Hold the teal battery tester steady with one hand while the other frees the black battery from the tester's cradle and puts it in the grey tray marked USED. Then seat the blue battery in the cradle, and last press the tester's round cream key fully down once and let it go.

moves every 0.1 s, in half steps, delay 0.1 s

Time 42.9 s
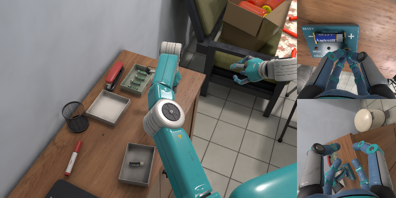C551 R573700440455564562470554422038t500474623i526500624m500526623r475500624e669667412 L509722434500600500446500584000t500506624i507500624m500494624r492500624e500667361

L501510497
Li493500496
L502508499m500507496
Lt500492495i489500494m500512493r511500494
Lt500489494i484500491m500516490r516500491
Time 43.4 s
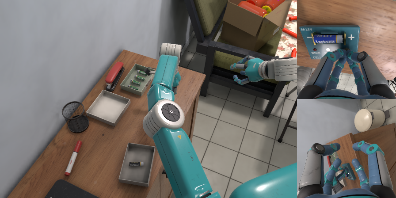C551 R573700440455564562470554422038t500474623i526500624m500526623r475500624e669667412 L509723434500600500446500584000t500506623i507500624m500494624r493500624e500667361

L502504499t500491495i487500493m500513492r513500493
L502492499t500493496i489500494m500511494r510500494
L501474497
L501450490t500495497i492500496m500508496r507500496
L504432479t500500499i498500498m500501498r502500498
L506420464t500506499i505500499m500494499r495500499
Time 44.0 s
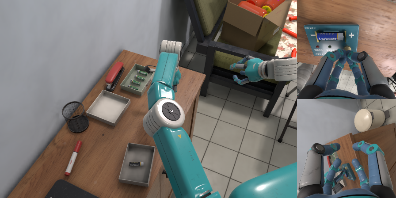C551 R573700440455564562470554422038t500474623i526500624m500526623r475500624e669667412 L509717432500600500446500584000t500506624i507500624m500494624r492500623e498662360

L508412453t500503499i502500499m500497499r498500499
L508410448t500507500i507500500m500492500r493500500
L507420451t500504500i504500500m500495500r496500500e482444464
L506440464t500508500i508500500m500492500r492500500
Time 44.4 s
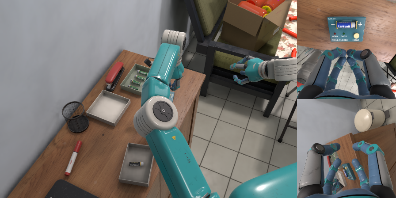C551 R573700440455564562470554422038t500474623i526500624m500526623r475500624e669667412 L510699423500600500446500584011t500512623i512500623m500488623r488500623e493650351

L504460476t500504500i504500500m500496500r496500500
L503478489t500511500i511500500m500489500r489500500
Lt500517500i518500500m500483500r483500500
Lt500518500i519500500m500481500r481500500
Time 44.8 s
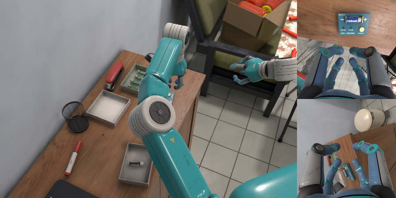C551 R573700440455564562470554422038t500474623i526500624m500526623r475500624e669667412 L511692419500600500446500584028t500521623i520500623m500480623r480500623e492646349

L499498498
hold
hold
hold
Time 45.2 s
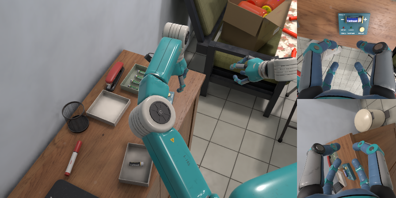C551 R573700440455564562470554422038t500474623i526500624m500526623r475500624e669667412 L511692419500600500446500584059t500536623i536500623m500464623r464500623e492646349

hold
hold
hold
hold
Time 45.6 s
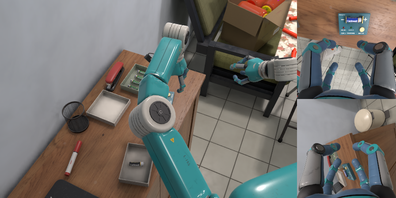C551 R573700440455564562470554422038t500474623i526500624m500526623r475500624e669667412 L511692419500600500446500584060t500536623i536500623m500463623r463500623e492646349

hold
hold
hold
hold
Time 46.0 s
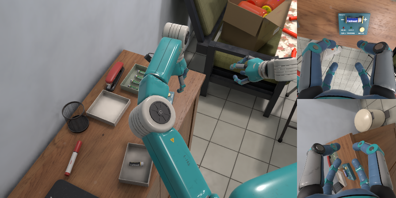C551 R573700440455564562470554422038t500474623i526500624m500526623r475500624e669667412 L511692419500600500446500584060t500536623i536500623m500463623r463500623e492646349

done
